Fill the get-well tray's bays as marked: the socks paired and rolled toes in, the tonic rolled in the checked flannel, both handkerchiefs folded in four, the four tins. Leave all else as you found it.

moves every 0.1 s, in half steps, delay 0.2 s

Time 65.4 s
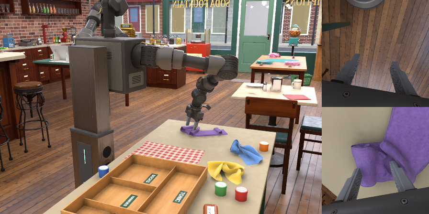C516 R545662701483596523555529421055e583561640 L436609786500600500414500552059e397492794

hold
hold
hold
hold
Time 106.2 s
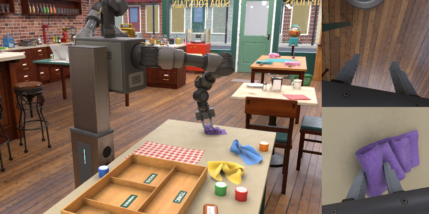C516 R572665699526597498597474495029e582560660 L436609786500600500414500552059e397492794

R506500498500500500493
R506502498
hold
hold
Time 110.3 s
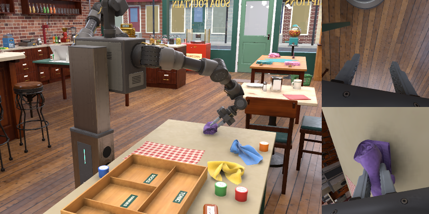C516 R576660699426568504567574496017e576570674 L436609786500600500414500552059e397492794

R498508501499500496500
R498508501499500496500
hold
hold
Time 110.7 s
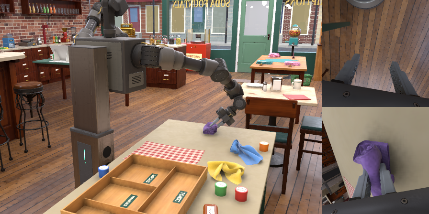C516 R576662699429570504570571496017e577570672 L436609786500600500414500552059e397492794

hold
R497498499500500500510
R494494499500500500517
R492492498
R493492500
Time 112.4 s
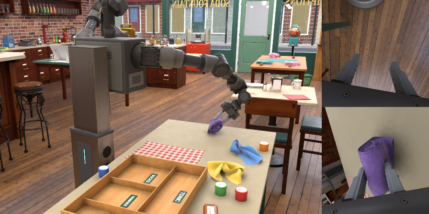C516 R583652698429570504570571496034e577563674 L436609786500600500414500552059e397492794

hold
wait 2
R497506499500500500490
R493514500500500500490
R488520501500500500490
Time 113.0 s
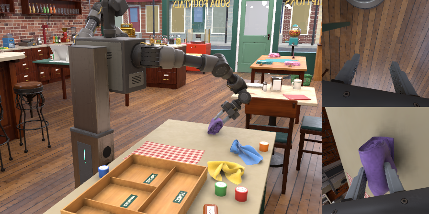C516 R583652698429570504570571496034e577564675 L436609786500600500414500552059e397492794

R484524501
R480524499502500499497
R477524499
R478520500
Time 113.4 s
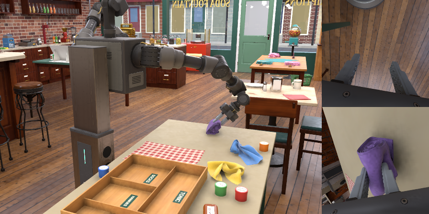C516 R580657699429570503570571496021e577567673 L436609786500600500414500552059e397492794

R475520503
R478514500
R484508501
R491504501
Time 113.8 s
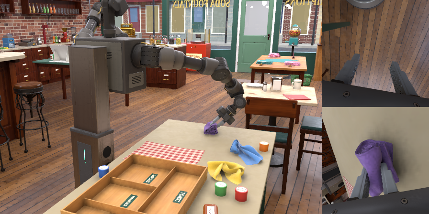C516 R575661699429570504570571496021e578568670 L436609786500600500414500552059e397492794

hold
R499502498
hold
hold
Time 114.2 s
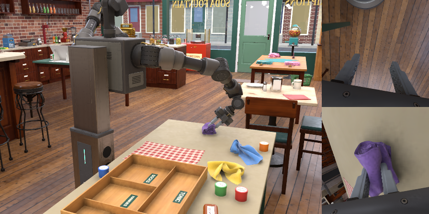C516 R574661699429571504570571496021e578568669 L436609786500600500414500552059e397492794

R494498499500500500511
R487494499499500498531
R483490500
R484488501500500493540
R493492500500500486531
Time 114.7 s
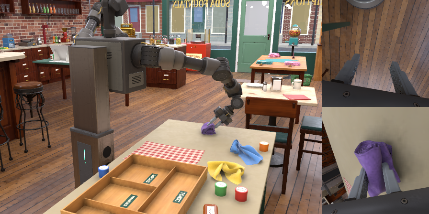C516 R572661699430571504571570496034e579568667 L436609786500600500414500552059e397492794

R502498499498500480528
R509502499499500474500
R514504500499500467512
R516502499499500464500
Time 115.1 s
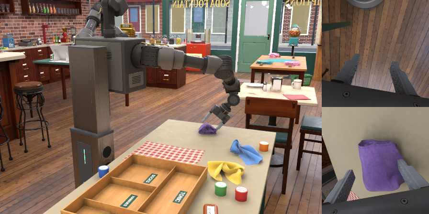C516 R571659699440580503580560496083e582563657 L436609786500600500414500552059e397492794

R516498499499500464505
R513498498499500471500
R511498502498500480500
R506500501499502488500
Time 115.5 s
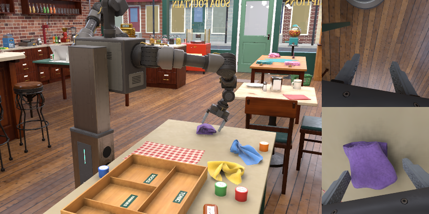C516 R575660699461592502592539495100e583559650 L436609786500600500414500552059e397492794

hold
R499500498500500500500
hold
R500498500
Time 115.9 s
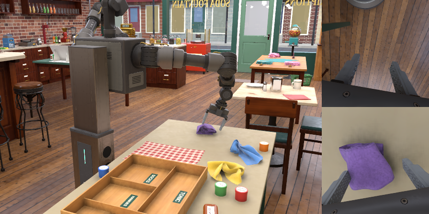C516 R575660699466594502594534494100e583558649 L436609786500600500414500552059e397492794

hold
hold
hold
R491502501501502502505
R484504501501504504510
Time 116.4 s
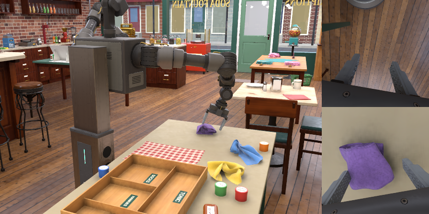C516 R575659699466594502594534495100e583558649 L436609786500600500414500552059e397492794

R478506503499504503500
R473508504500504500500
R471512503500504493500
R475514503500502486500
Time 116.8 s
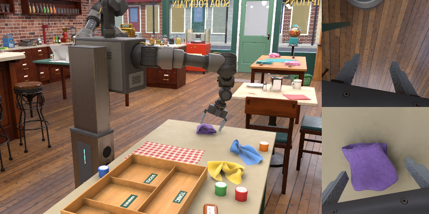C516 R572660699464593503593536492110e583559649 L436609786500600500414500552059e397492794

R480518502498500477500
R483520500497500471500
R486522500496500466500
R491522501497500468500
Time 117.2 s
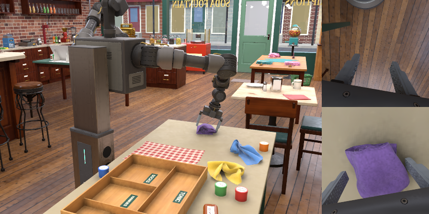C516 R567664700476597502597524491110e583561649 L436609786500600500414500552059e397492794

R496518501498500472500
R500512500499500481500
R500508500500500490500
hold
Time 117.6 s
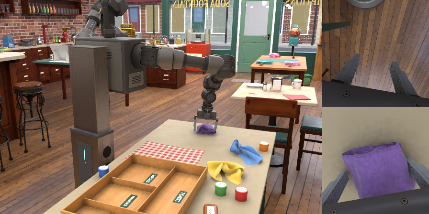C516 R566668700497600500600503491110e582563653 L436609786500600500414500552059e397492794

hold
R499500498
hold
R499500498498500501488
R500500500
hold
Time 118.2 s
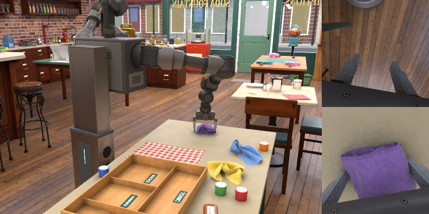C516 R566668700500600500600500491110e582563653 L436609786500600500414500552059e397492794

hold
R500500500500500500490
hold
R500500500501500502497
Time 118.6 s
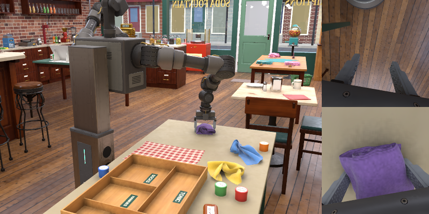C516 R566668700500600499600500491091e582563654 L436609786500600500414500552059e397492794

hold
R502500499500500500500
hold
R500502500500500500490
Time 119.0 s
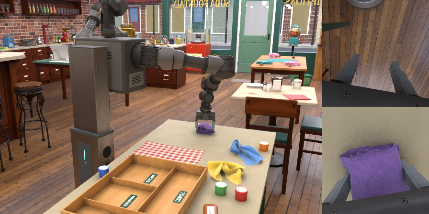C516 R566668700499600500600501491085e582563653 L436609786500600500414500552059e397492794

R500500500
R500500500500500500497
R500500500500500500490
R500500500500500500490
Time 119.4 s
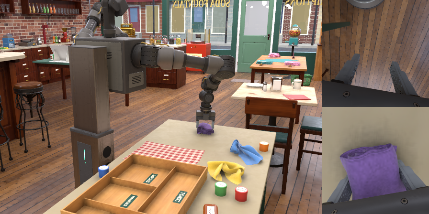C516 R566668700500600500600500491075e582563653 L436609786500600500414500552059e397492794

R500500500
R502500499
hold
R502500499500500500490
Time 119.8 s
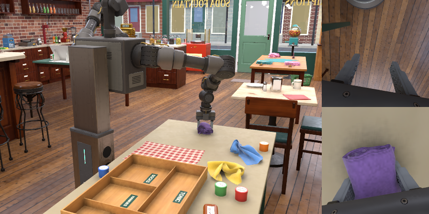C516 R566668700500600500600500491063e582563653 L436609786500600500414500552059e397492794

hold
R500500500500500500497
hold
R500500500500500500490
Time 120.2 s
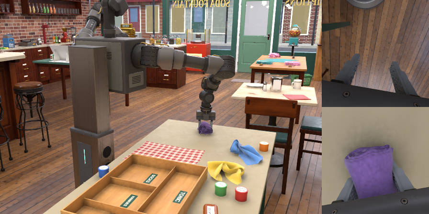C516 R566668700499600500600500491053e582563653 L436609786500600500414500552059e397492794

hold
R503500501500500500497
hold
R500500500
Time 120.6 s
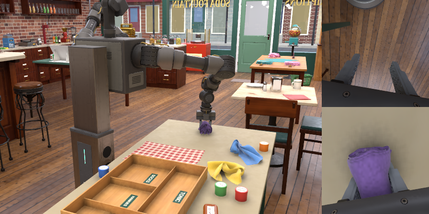C516 R566668700499600500600501491038e582563653 L436609786500600500414500552059e397492794

hold
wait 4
R500494500
R500486500
R500478500
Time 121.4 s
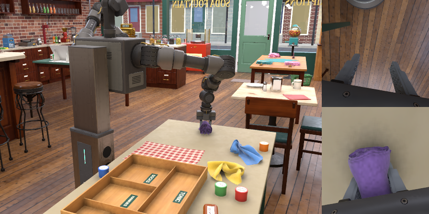C516 R567668700499600500600501491038e582563653 L436609786500600500414500552059e397492794

R500474500500500500497
R500470500
R500472500
R499476503
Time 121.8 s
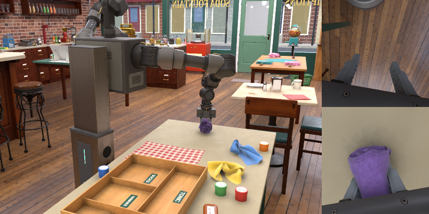C516 R567663700499600500600500491036e583560651 L436609786500600500414500552059e397492794

R500484500
R500492500
hold
hold
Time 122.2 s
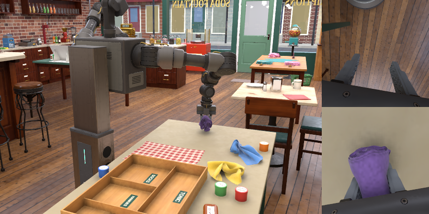C516 R567659700499600500600500491036e583558651 L436609786500600500414500552059e397492794

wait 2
R500484500500500500497
R500470500
R500454500
R499444498
